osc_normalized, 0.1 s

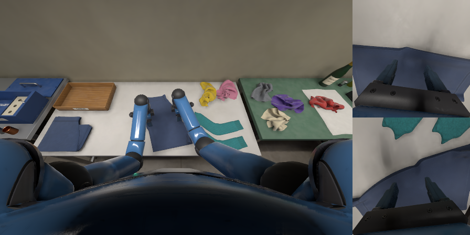R 544 -11 78, -1 0 -100, -98 -20 0, 71. L 502 192 77, 0 0 -100, 98 20 0, 71. Base. Head 0 60. Camera 97 0 821, 50 0 -87, 0 -100 0

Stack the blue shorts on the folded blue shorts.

[-0.005, 0.002, -0.015, 0.000, 0.000, 0.000, -0.50, 0.000, -0.004, -0.015, 0.000, 0.000, 0.000, -0.50, 0.000, 0.000, 0.000, 0.000, 0.000]
